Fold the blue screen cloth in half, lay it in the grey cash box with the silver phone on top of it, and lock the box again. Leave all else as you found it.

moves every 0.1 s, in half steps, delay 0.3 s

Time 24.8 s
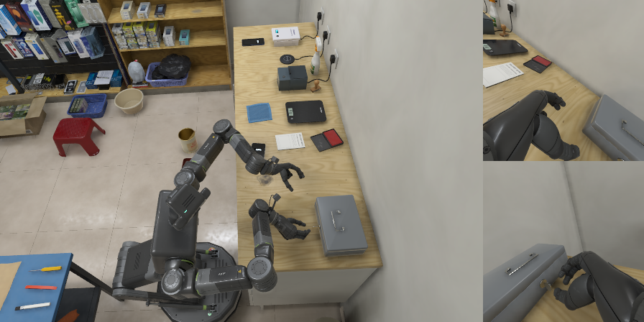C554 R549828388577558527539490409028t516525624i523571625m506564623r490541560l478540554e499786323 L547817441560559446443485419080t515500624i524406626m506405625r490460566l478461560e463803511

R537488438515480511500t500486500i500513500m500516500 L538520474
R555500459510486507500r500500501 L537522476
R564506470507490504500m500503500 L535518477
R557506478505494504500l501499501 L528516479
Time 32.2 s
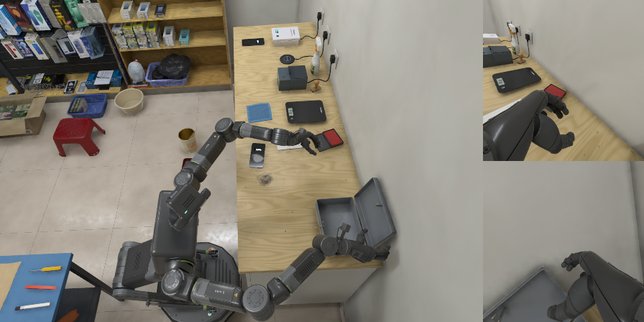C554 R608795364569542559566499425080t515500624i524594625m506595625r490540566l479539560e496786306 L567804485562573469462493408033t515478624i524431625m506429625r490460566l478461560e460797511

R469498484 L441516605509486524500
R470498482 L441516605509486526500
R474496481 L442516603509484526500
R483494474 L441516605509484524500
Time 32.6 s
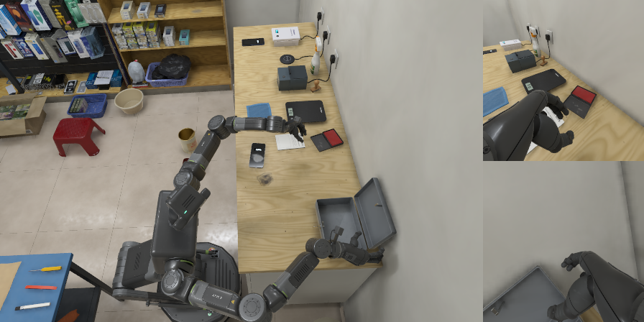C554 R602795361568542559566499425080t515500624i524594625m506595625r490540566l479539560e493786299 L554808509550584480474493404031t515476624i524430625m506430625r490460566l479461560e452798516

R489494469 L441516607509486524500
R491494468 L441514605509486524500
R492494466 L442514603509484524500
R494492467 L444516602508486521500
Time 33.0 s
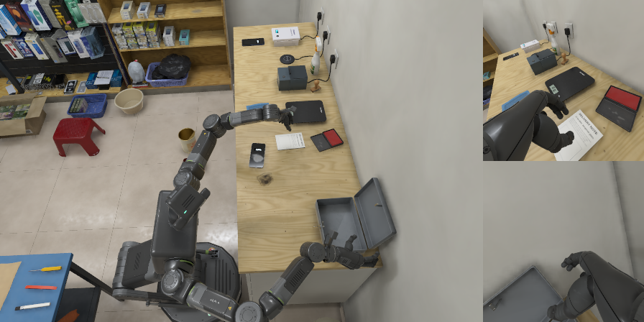C554 R598795357568542559566499425080t515500624i524594625m506595625r490540566l479539560e490786293 L541813532536593490485495401032t515477624i524430625m506430625r490460566l479461560e447799518

R495494465 L446518598508488520500
R494494467 L447518594507490517500e492498504
R493494464 L449516589506492514500e492498504
R492494466 L450516585505492510500e495500503
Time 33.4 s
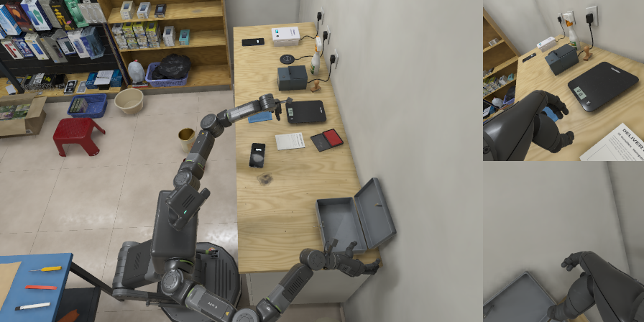C554 R596794350568542559566499425080t515500624i524594625m506595625r490540566l479539560e488786289 L529817554520598497496498400032t515477624i524430625m506430625r490460566l479461560e445800519

R494496467 L452518583505492510500e499504502
R494492467 L454518584505494510500e506502500
R495492465 L454518584503494509500e512498495
R494492467 L454516580503494509500
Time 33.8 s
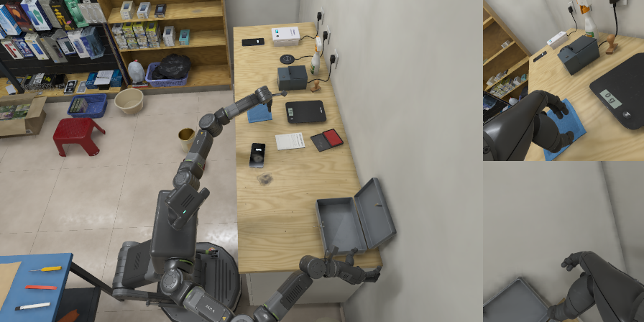C554 R595793343568542559566499425080t515500624i524594625m506595625r490540566l479539560e485786284 L518822573510599501502501400032t515477624i524430625m506430625r490460566l479461560e443800519

R493492470 L458514573506494508500
R493496477 L468510555504496506500
R497496484 L478506535503498505500
R497496491 L489502515
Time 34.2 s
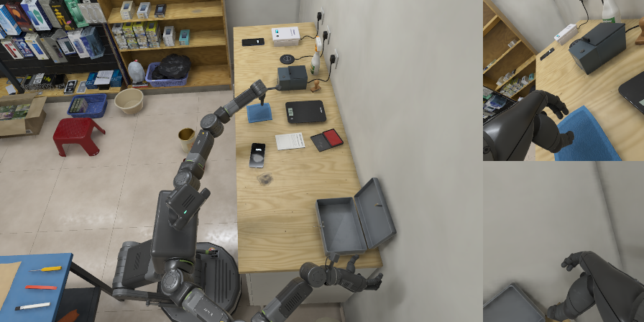C554 R595792337568542559566499425080t515500624i524594625m506595625r490540566l479539560e482787281 L508826591503600503506503400032t515477624i524430625m506430625r490460566l479461560e447799518

L497498503
hold
hold
R499498497
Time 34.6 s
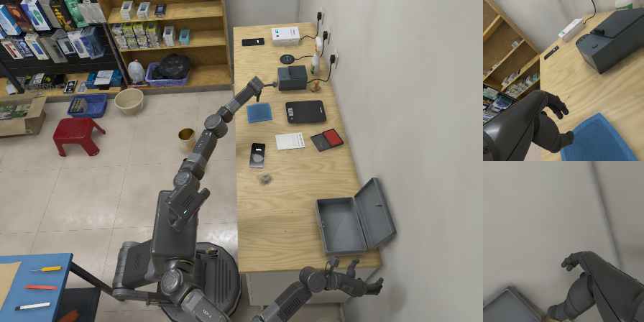C554 R594792334568542559566499425080t515500624i524594625m506595625r490540566l479539560e481787279 L504828598499600505507505400032t515477624i524430625m506430625r490460566l479461560e451798516

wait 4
L497496495
hold
hold
hold
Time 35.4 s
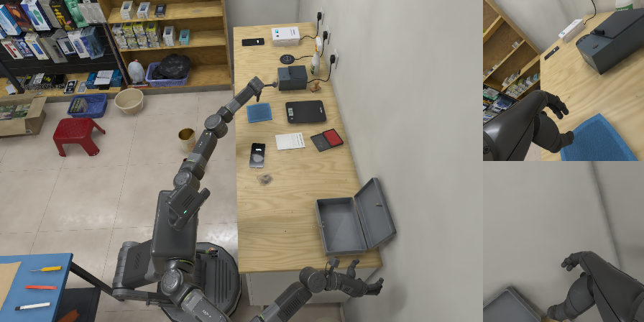C554 R594792334568542559566499425080t515500624i524594625m506595625r490540566l479539560e481787279 L504828598500600505507505400032t515477624i524430625m506430625r490460566l479461560e450798517

L499504496
L500516494498498499500
L499530491494498498500
L499538489494498498500
L501538490494498498500
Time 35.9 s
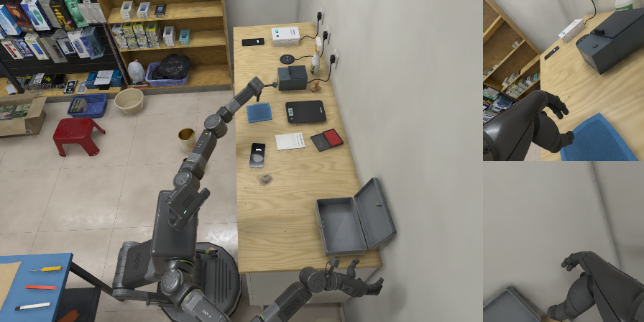C554 R594792334568542559566499425080t515500624i524594625m506595625r490540566l479539560e481787279 L504829598500600505507505400032t515477624i524430625m506430625r490460566l479461560e450799517

L501532492
L497520495
L497510497
hold
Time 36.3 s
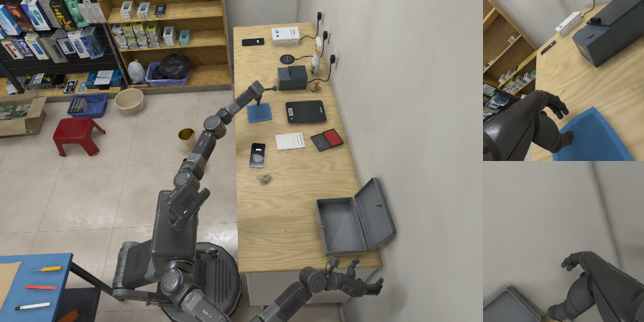C554 R594792334568542559566499425080t515500624i524594625m506595625r490540566l479539560e481787279 L505837596500600501509501400032t515477624i524430625m506430625r490460566l479461560e448802518

hold
hold
L499498497
L499500497
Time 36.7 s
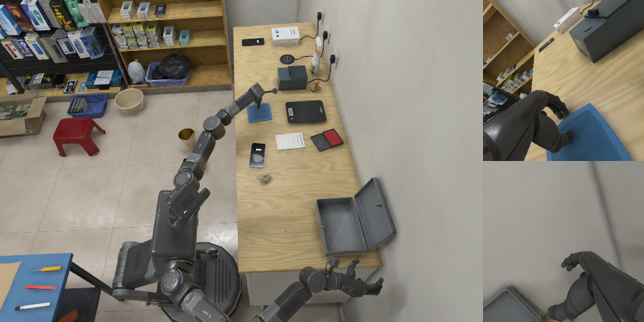C554 R594792334568542559566499425080t515500624i524594625m506595625r490540566l479539560e481787279 L505840596501600501509501400032t515477624i524430625m506430625r490460566l479461560e448803518

L497502497t500494500i500505500m500505500
hold
Lm500505500
Lt500495500i500505500m500505500
L498500499t500495500i500505500m500505500
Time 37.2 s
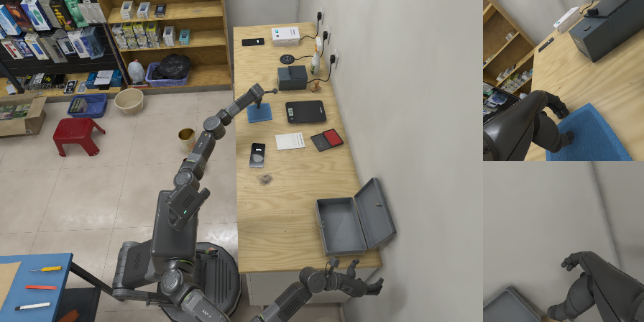C554 R594792334568542559566499425080t515500624i524594625m506595625r490540566l479539560e481787279 L505840596501600501509501400028t515475624i524432625m506432625r490460566l479461560e447803518

L498502499i500505500m500505500
Lt500494500i500505500m500505500
Lt501494500i500505500m500505500
Lt501494500i500505500m500505500
